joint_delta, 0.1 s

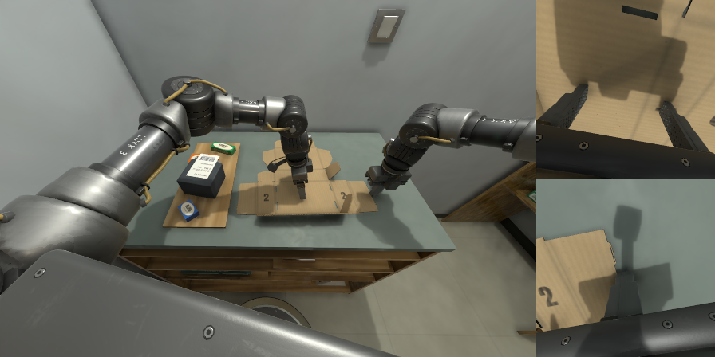R joints 102 26 -121 85 -65 13 -46, 586 -257 12, 0 -1 -100, 27 -96 1, 0. L joints 93 7 -102 83 -66 4 91, 557 3 17, 5 -22 -97, 97 24 0, 95. Torso joints 720. Base. Head 14 49. Camera 123 19 533, 63 16 -76, 25 -97 0

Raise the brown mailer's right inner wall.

R504499503500498507499500 L491498495497507493495501 B500500500 E499500
